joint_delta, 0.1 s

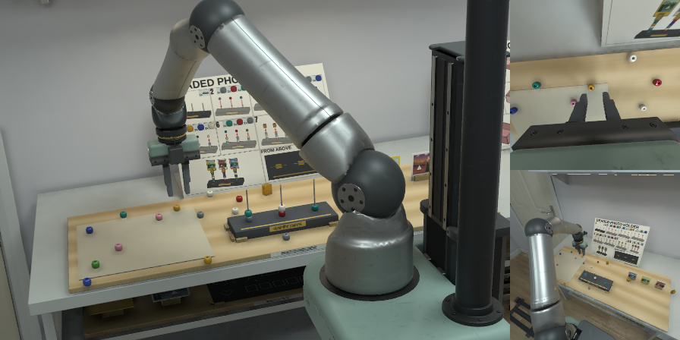R joints 49 46 -22 85 20 53 10, 299 -533 69, -1 1 -100, -100 -4 1, 28. Torso joints 492. Base. Camera 416 990 682, -18 -92 -36, -97 22 -6

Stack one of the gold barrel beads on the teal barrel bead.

R502521505482506493503500 B500500500
